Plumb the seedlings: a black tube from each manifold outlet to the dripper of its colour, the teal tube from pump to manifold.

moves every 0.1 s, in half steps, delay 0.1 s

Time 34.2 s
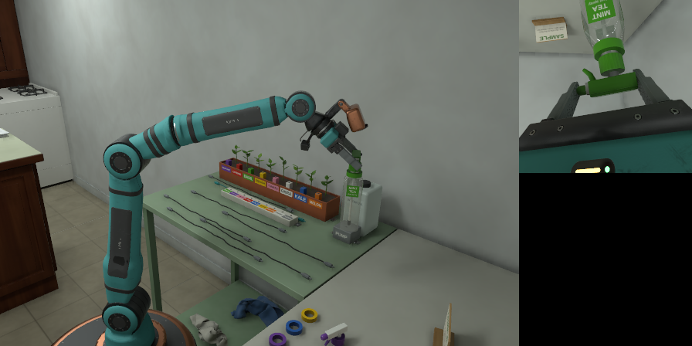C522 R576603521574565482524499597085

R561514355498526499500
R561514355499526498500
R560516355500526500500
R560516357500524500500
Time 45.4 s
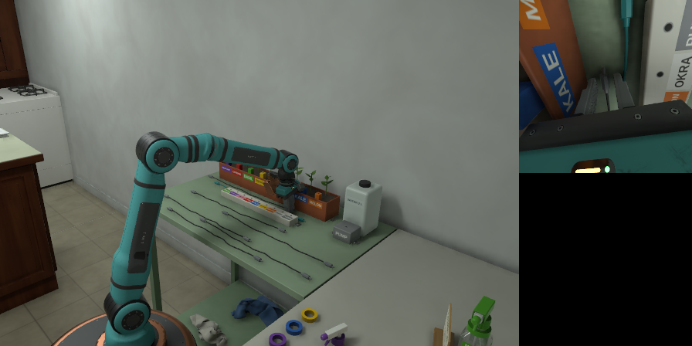C522 R536704645512599506439512422027

hold
R499500498500500500473
hold
hold
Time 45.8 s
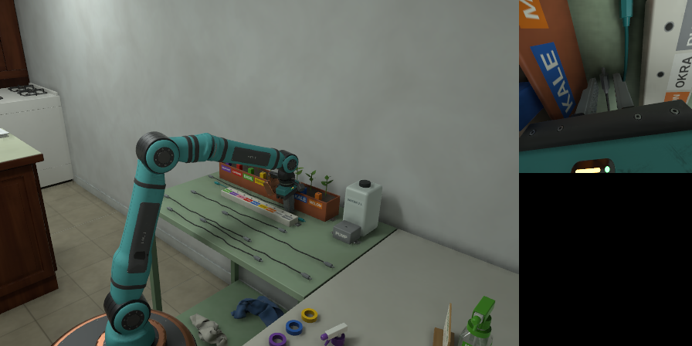C522 R536705645512599506439512422015

hold
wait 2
R497478500
R494456499
R479426499500502500500
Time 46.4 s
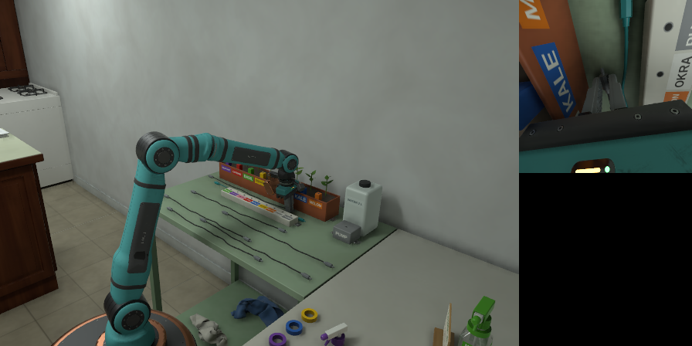C522 R536703645512599506439512422012

R459408496500508500500
R422408495498518501500
R388422495497526503500
R361452495494534505500
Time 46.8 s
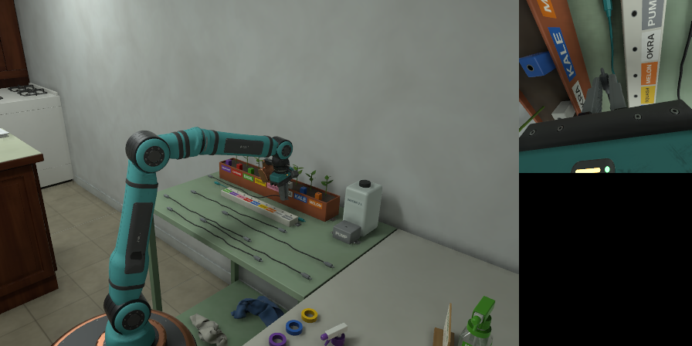C522 R527688644512599505434511426012

R352478494496538507500
R350504492496542507500
R350518492496542507500
R350530492497544508500
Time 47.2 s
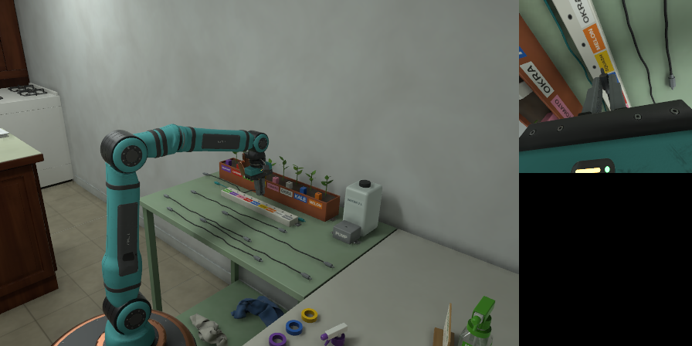C522 R501685643509600499418507444012

R352538492496542510500
R359548492498540508500
R369556493499534508500
R395562494500528506500
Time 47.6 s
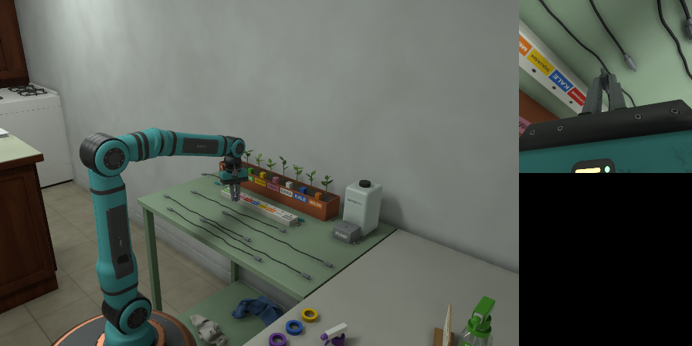C522 R475692642504600495406503467012

R426562495501520504500
R459552497
R482534498500504502500
R494520499
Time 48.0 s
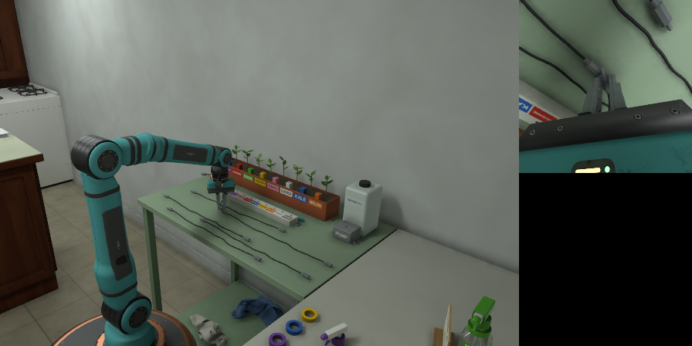C522 R462702641502600495402501478012

R502518500502500502515
R504516499502498500500
hold
hold
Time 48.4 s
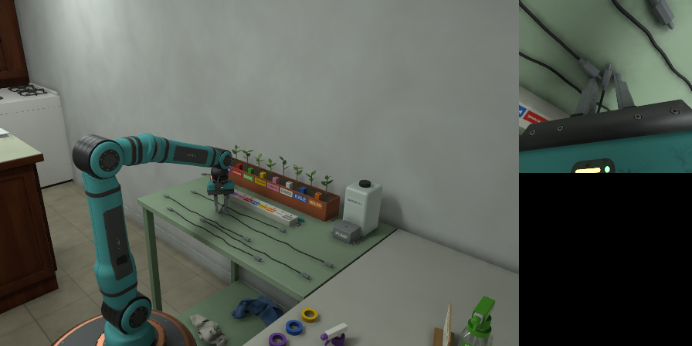C522 R462704641501600494402500478027

hold
R500486500498500500500
R500478500494500499500
R500472500482500496500
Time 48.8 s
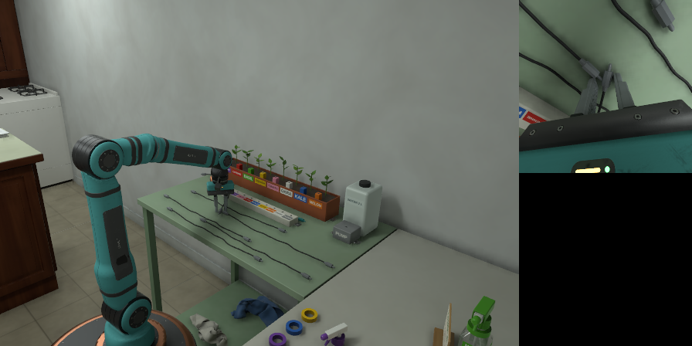C522 R462704641501600494402500478027

R498472498471500493500
R498474498459500491500
R500474498455500490500
R500474498455500490500
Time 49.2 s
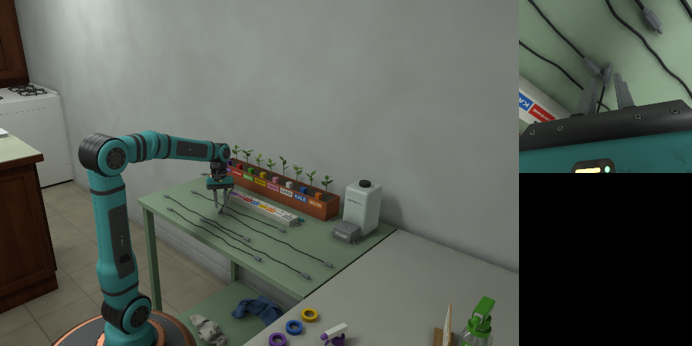C522 R462699641505597475402500478027

R500476498461500491500
R498480498471500493500
R498484498479500495500
hold
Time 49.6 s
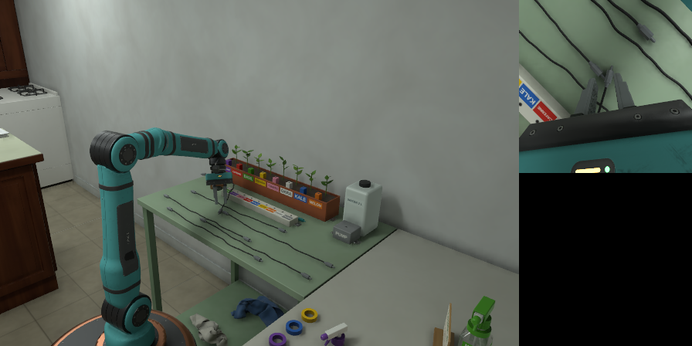C522 R462695641510588454402500478027

hold
hold
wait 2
R499482496
R499468496
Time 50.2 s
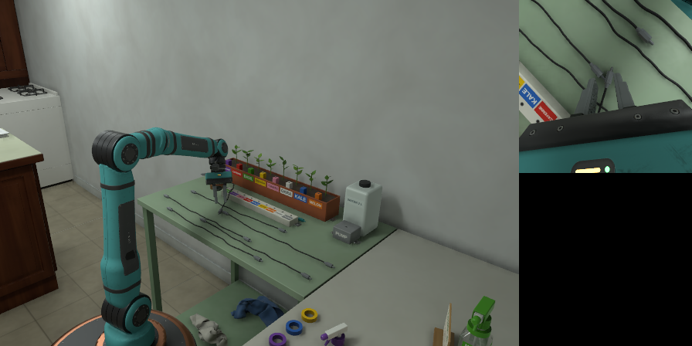C522 R462694641511587451402500478027

R499470496
hold
R500496498
hold
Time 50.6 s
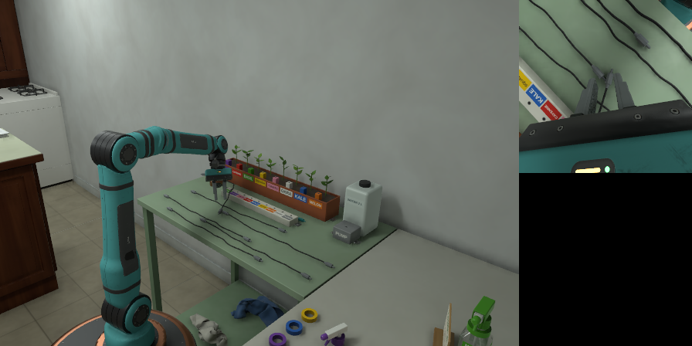C522 R462690641511587451402500478027

hold
R498484498
R498466498
R498442498
R500424498
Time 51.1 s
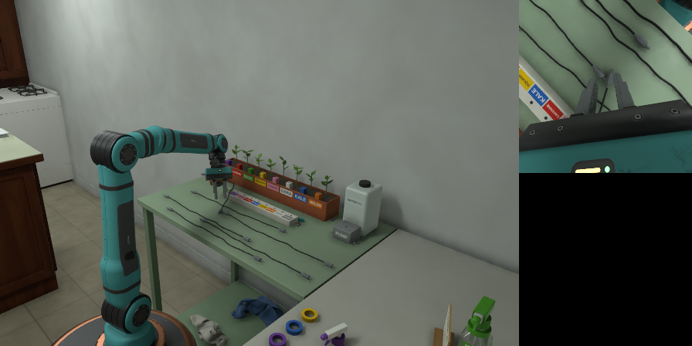C522 R462688641511587451402500478027

R500406498
R500394498
R498396498
R498408498
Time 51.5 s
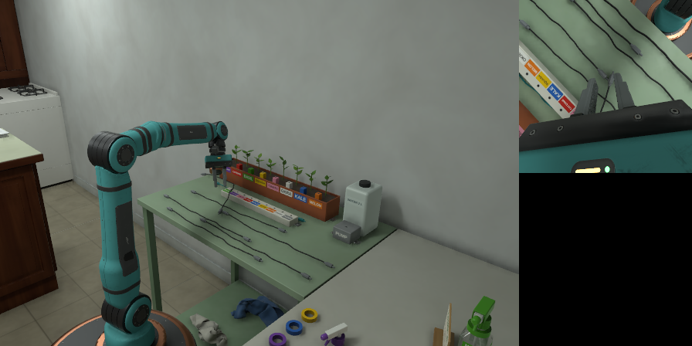C522 R462673641511587452402500478027

R498432498
R500452498
R500474498
hold
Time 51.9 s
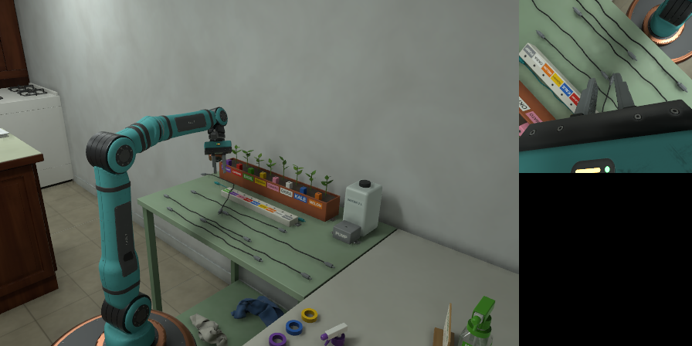C522 R462659641511587452402500478027

hold
hold
R499514496500504498500
R499530496500510498500
R497554493503518497500
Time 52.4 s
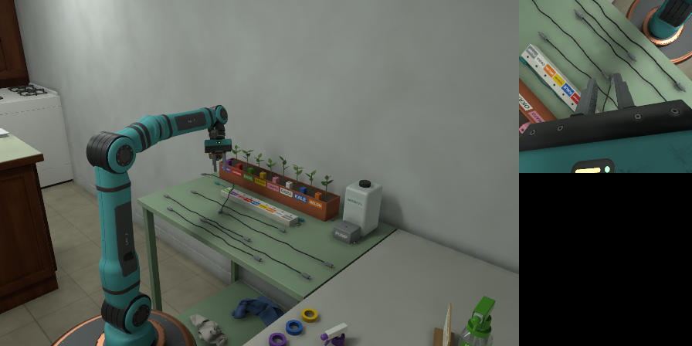C522 R462658641511587451402500478027

R497572495505526497496
R495588493507536495500
R497598494507540493500
R497594492505538492500
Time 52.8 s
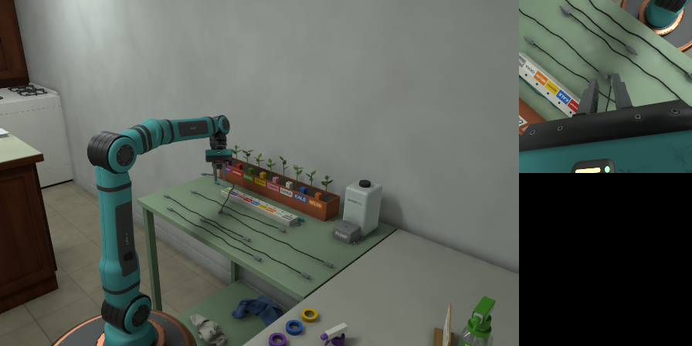C522 R462671640505587452400503493023

R496584492504532494500
R498564494504524496500
R498546496504516498500
R500524498
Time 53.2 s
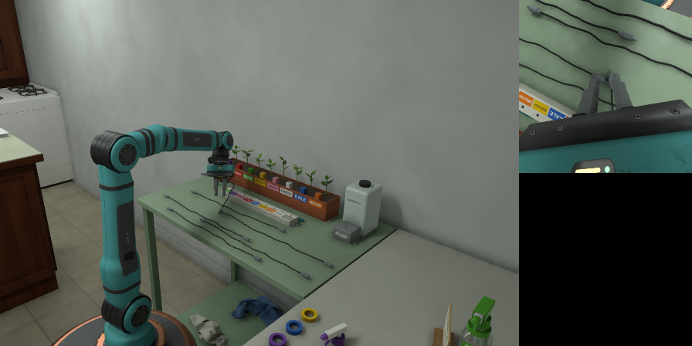C522 R461687639499588453401507515023

hold
hold
hold
R500482498
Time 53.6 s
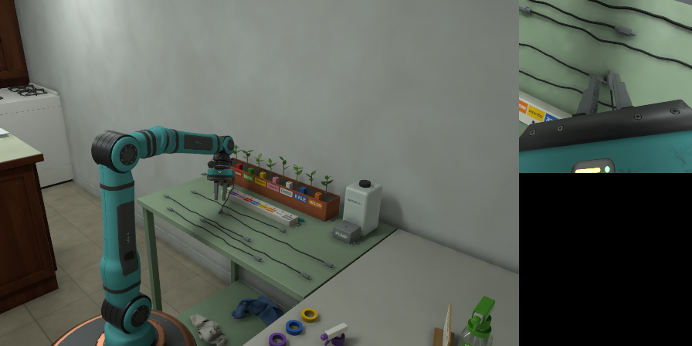C522 R461690639498589454402507518023

R500466498
R500442498
R497424496
R500404498
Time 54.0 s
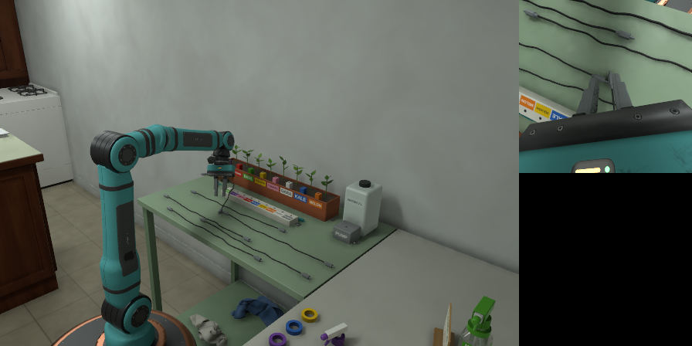C522 R461684639498589454402507518023

R500394498
R500396498
R499410496
R497432496
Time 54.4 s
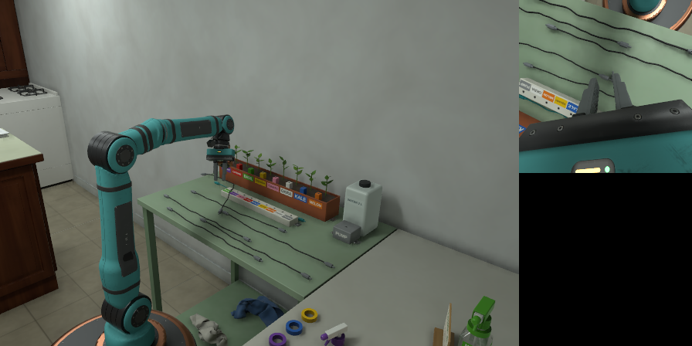C522 R461666639498589455402507518023

R500452498
R500474498
R500488498
hold
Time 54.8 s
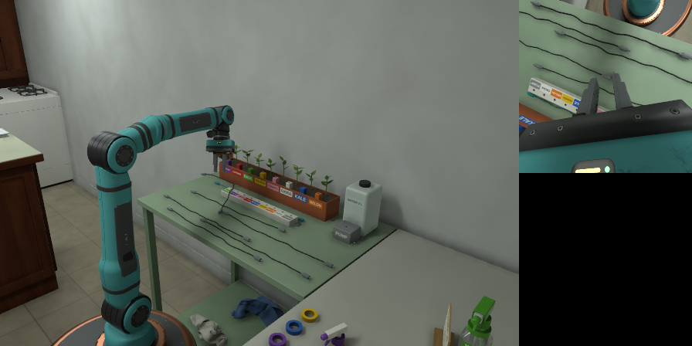C522 R461658639498589455402507518023

hold
hold
R500512498
R500530498
R498554498
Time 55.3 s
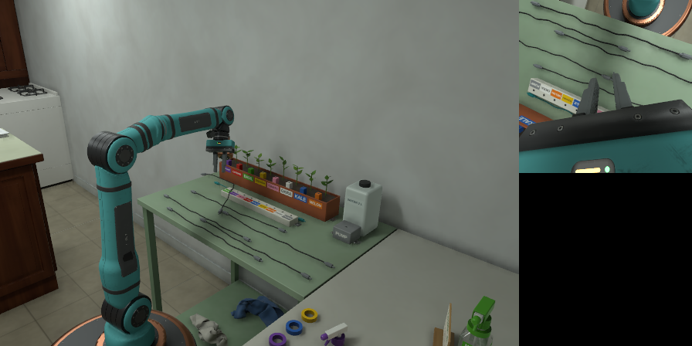C522 R461659639498589454402507518023

R498572498
R498590498500498500500
R500602498
R498598498
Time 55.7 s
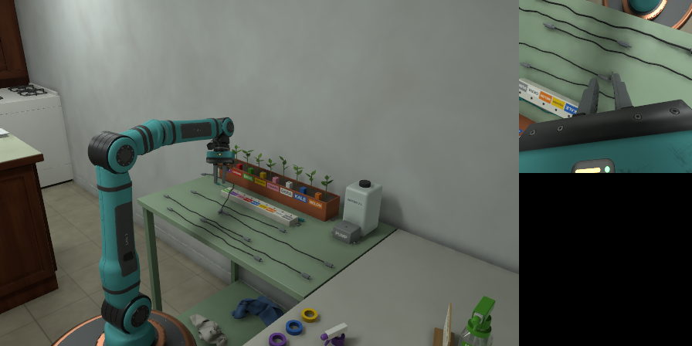C522 R461673639498589454402507518023

R498586498
R498562498
R500544498
R500522500
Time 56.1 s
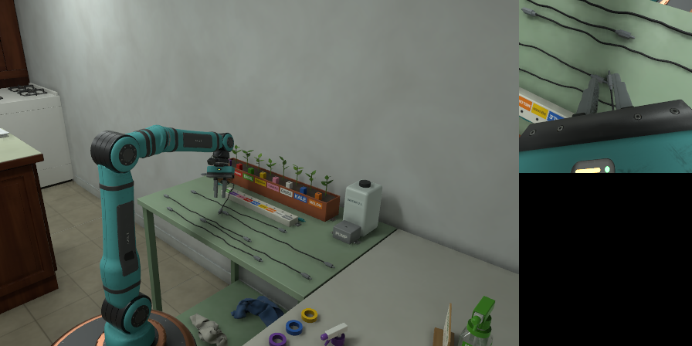C522 R461688639498589454402507518023

hold
hold
hold
R500484498
R500466498
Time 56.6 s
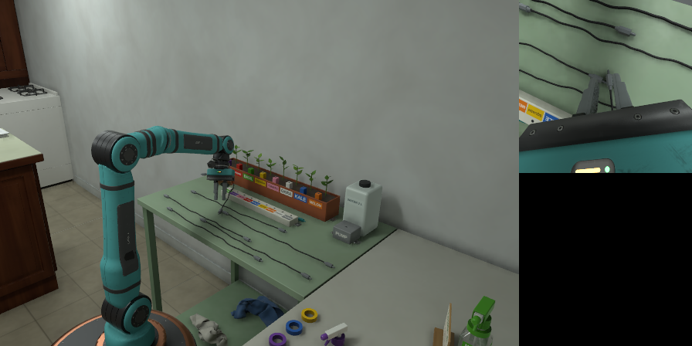C522 R461690639498589454402507517023

R500442498
R499424496
R500404498
R500394498
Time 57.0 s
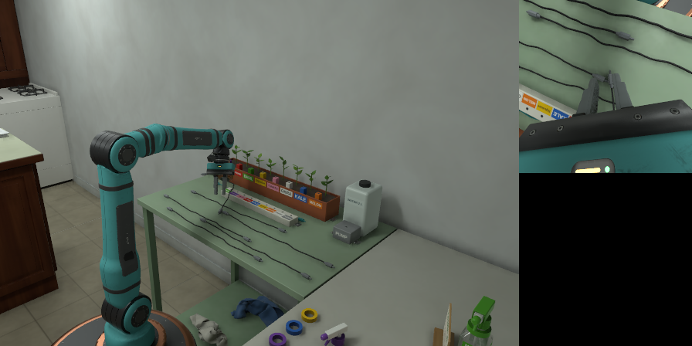C522 R461682639498589454402507517023

R498396498
R497410496
R499432496
R500452498
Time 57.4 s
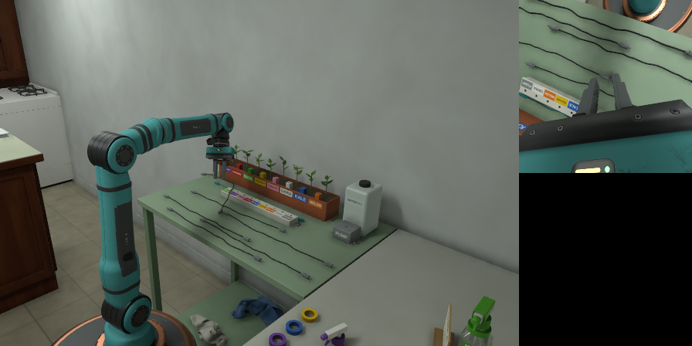C522 R461664639498589455402507517023

R500474498
hold
hold
hold
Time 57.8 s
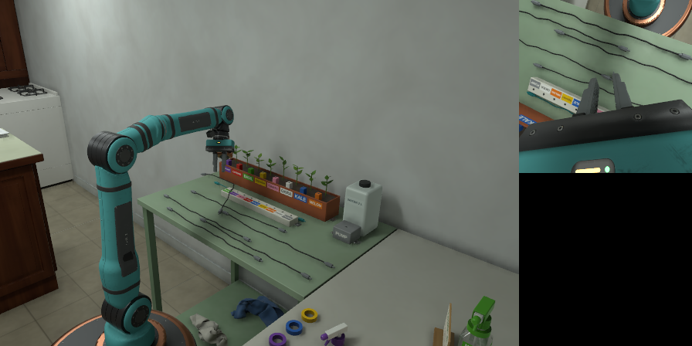C522 R461658639498589454402507517023

R500512498
R500528498
R500552498
R500572498
R500592498
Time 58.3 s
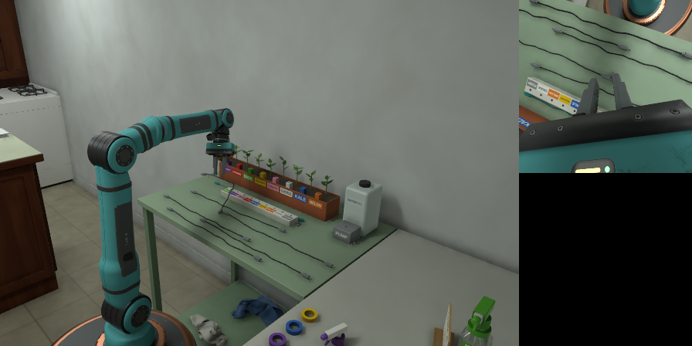C522 R461662639498589454402507517023

R500602498
R498598498
R497584496
R497564496
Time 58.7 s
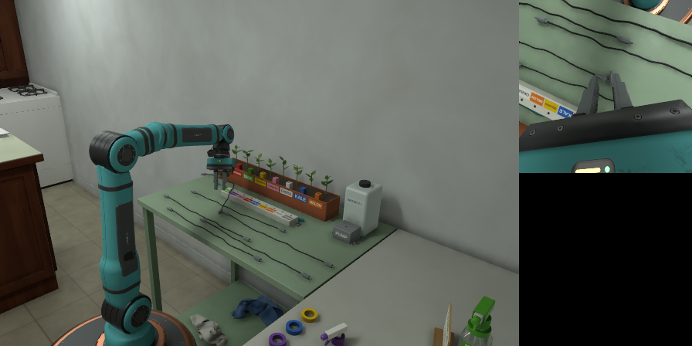C522 R461680639498589454402507517023

R500544498
R500522500
R500508498
hold
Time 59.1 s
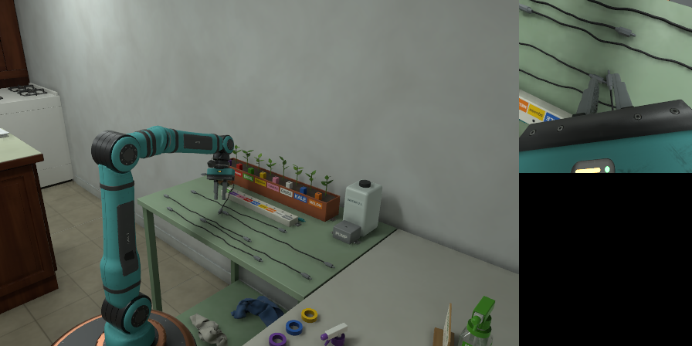C522 R461690639498589454402507517023

hold
hold
R500484498
R500466498
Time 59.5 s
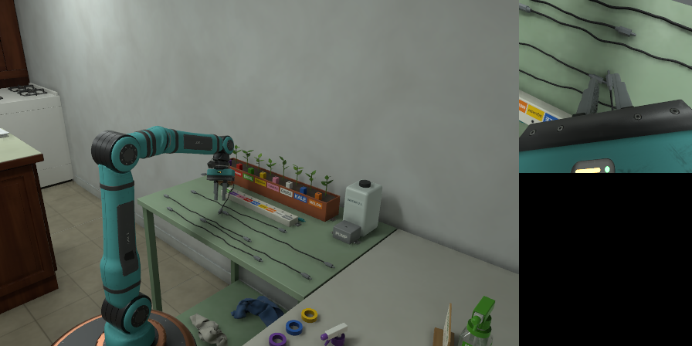C522 R461690639498589454402507517023

R500442498
R500424498
R500404498
R500394498
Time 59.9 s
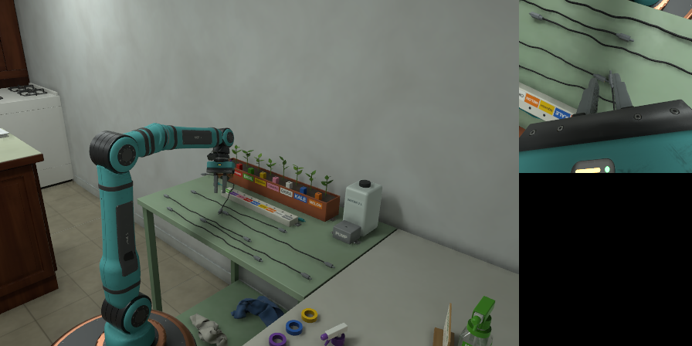C522 R461680639498589454402507517023

R500396498
R500410498
R500432498
R497452496
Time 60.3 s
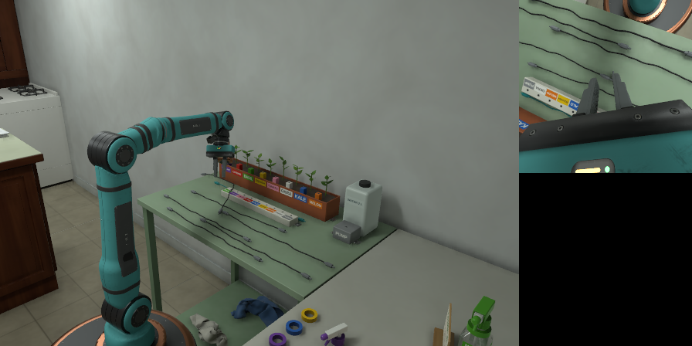C522 R461662639498589455402507517023

R497472496
hold
R500496498
hold
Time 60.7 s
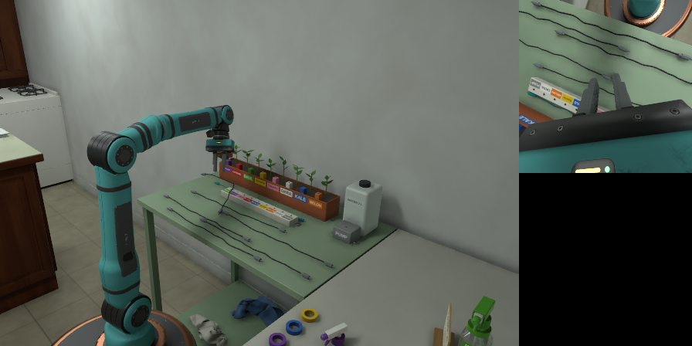C522 R461658639498589454402507517023

hold
R500512498
R500528498500498500500
R500554498
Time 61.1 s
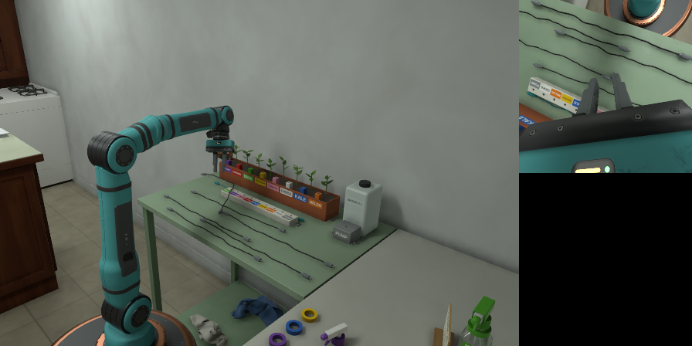C522 R461659639498589454402507517023

R500572498
R498592498
R498602498
R498598498500498500500
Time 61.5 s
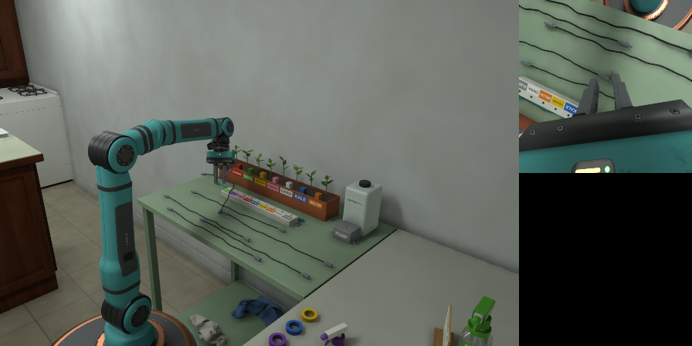C522 R461673639498589454402507517023

R500584498
R500562498
R500544498
R500524498
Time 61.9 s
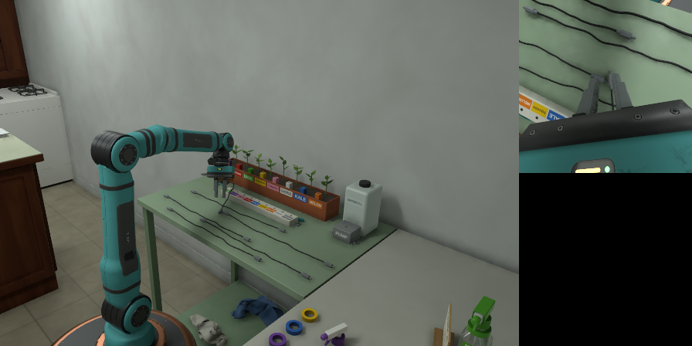C522 R461688639499589453401507516023

hold
hold
hold
R500518500502492500500
R500540502502486500500
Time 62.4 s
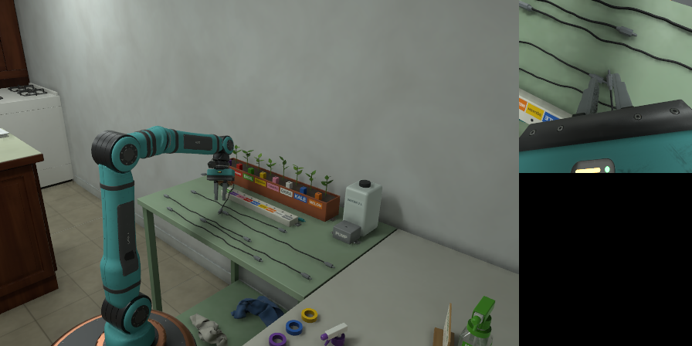C522 R461690639499589454401507516023

R498556502500484500500
R498556502500488500500
R498546500
R500532498
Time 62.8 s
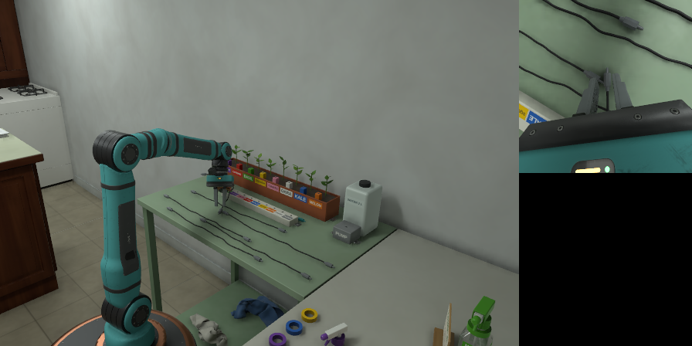C522 R461699640502589454401507508023

R500518498
hold
hold
R500506496500500500477
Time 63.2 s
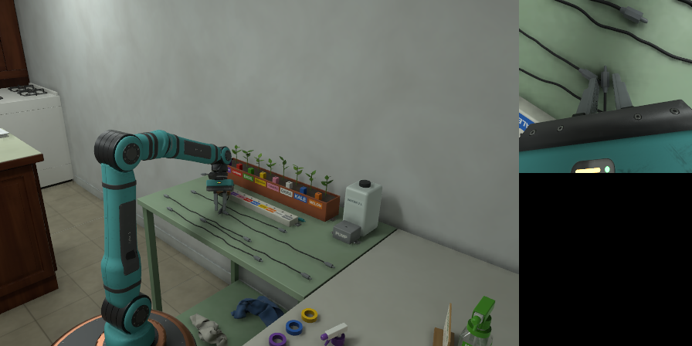C522 R461703640503589454400507506023

hold
hold
R500506496502500502500
hold
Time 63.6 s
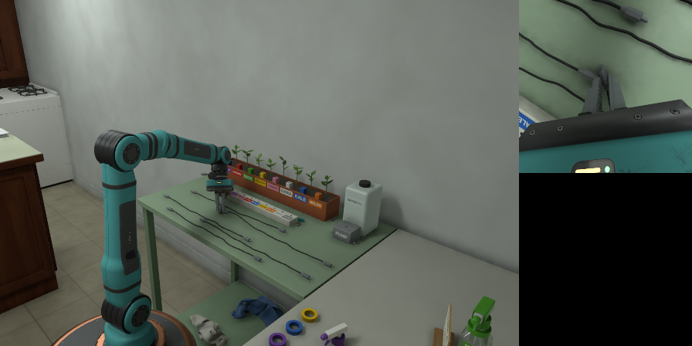C522 R461703640504588453401508506012

hold
R500506496502500502516
hold
R500506494
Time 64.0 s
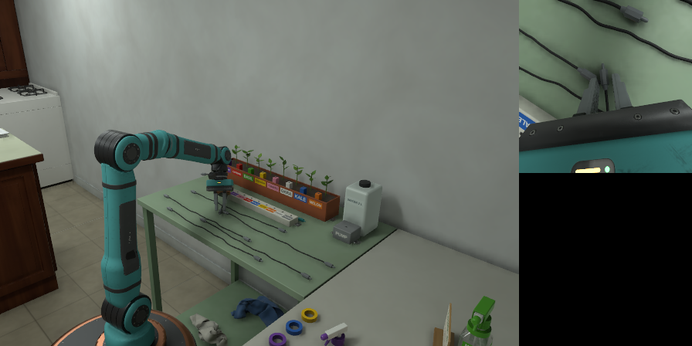C522 R461703640504589454400507506028

hold
R500504494500500500497
R500496494
R498484496
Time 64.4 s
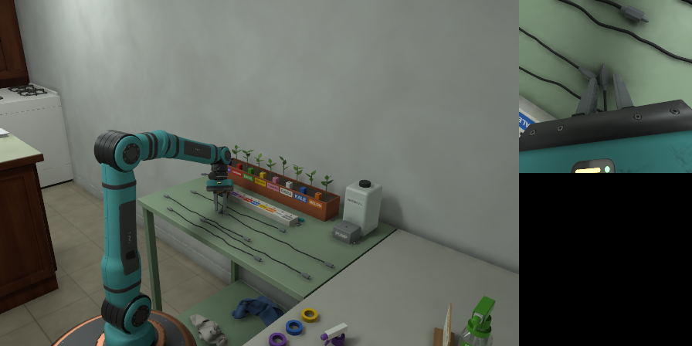C522 R461703640504589454400508506025

R498466496
R498452496
R500452498
R500464498
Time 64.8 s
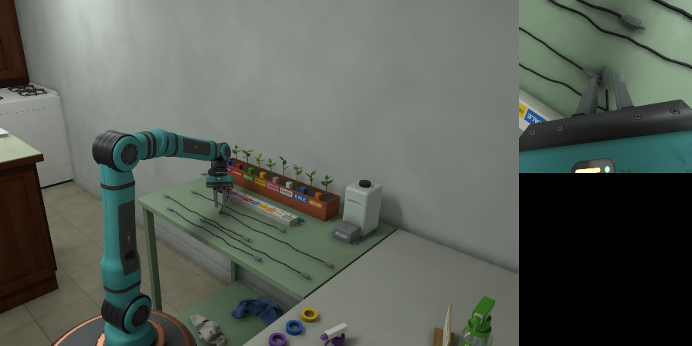C522 R461697640504589454400508506025

R500478498
hold
hold
hold
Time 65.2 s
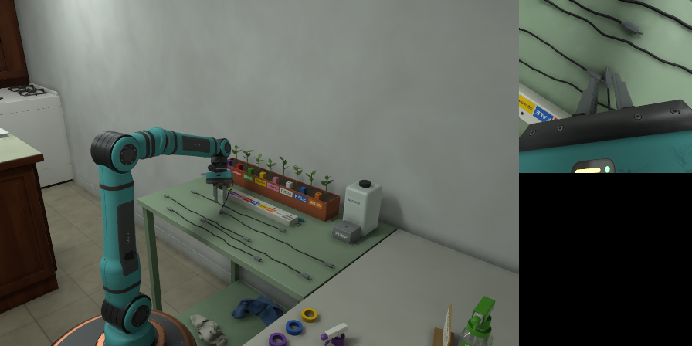C522 R461694640504589454400507506025

R500512496500506500500
R502526492500510500497
R503538492
R501536494500504500500
R500532496
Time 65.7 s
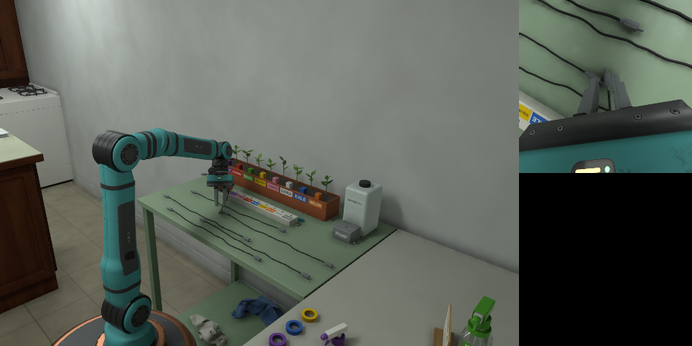C522 R462698639502589454401507510022

R498526496
R500516498502500500500
R500512498
hold
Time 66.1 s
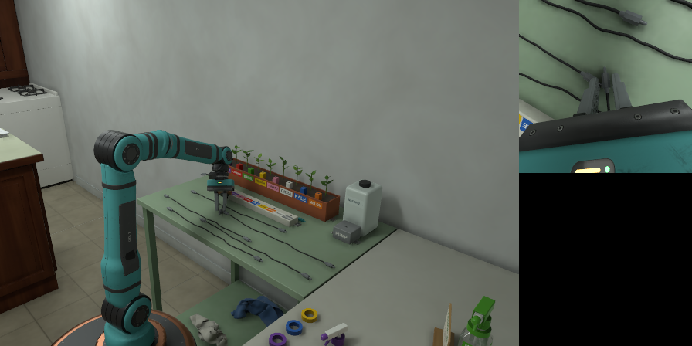C522 R462702639502589454401508510022

R500512496500502502478
hold
hold
hold
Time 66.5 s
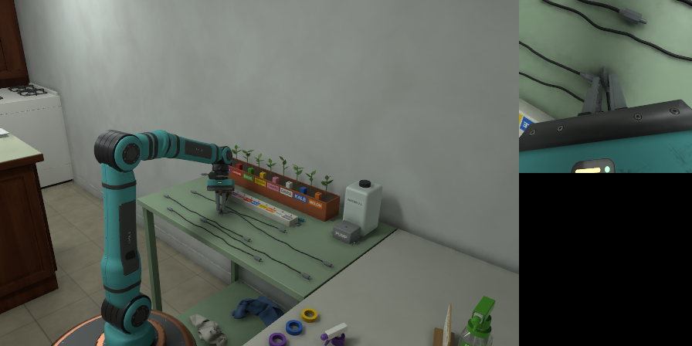C522 R462702639502589454401508511012

hold
hold
hold
R499510494502500502513
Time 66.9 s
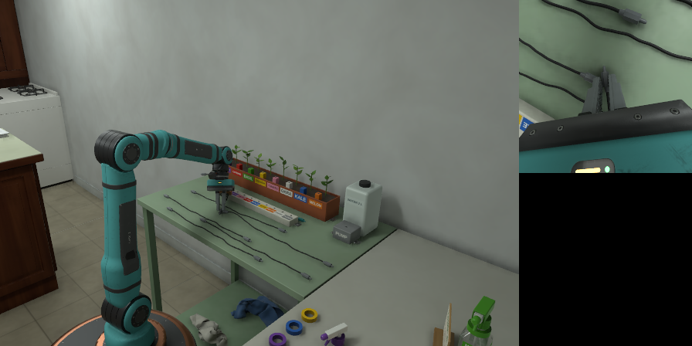C522 R462702639502588453401508511012

hold
hold
hold
hold
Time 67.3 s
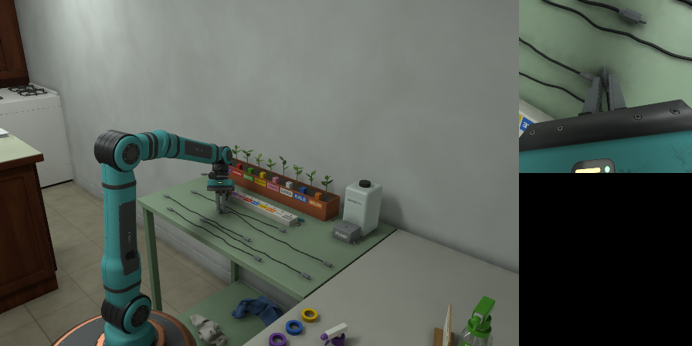C522 R462702639502589454401508511012

R499512494
hold
hold
R500504496500500502497
